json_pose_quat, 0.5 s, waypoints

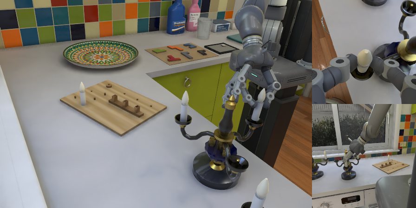R 402 340 221, 26 65 -71, 95 -31 5, 16, tips 0 -21 175, 30 95 177, 0 18 177, -30 94 176. Camera 1015 836 609, -40 -76 -50, -90 44 5
{"arm": {"position": [0.402, 0.340, 0.221], "rotation": [0.202, -0.744, -0.550, -0.322], "gripper": 0.016, "thumb": [0.000, -0.021, 0.175], "index": [0.030, 0.095, 0.177], "middle": [0.000, 0.018, 0.177], "ring": [-0.030, 0.094, 0.176]}}

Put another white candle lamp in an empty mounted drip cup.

{"arm": {"position": [0.402, 0.341, 0.209], "rotation": [0.200, -0.741, -0.550, -0.328], "gripper": 0.001, "thumb": [0.000, -0.012, 0.172], "middle": [0.000, 0.003, 0.171], "ring": [-0.030, 0.095, 0.176]}}
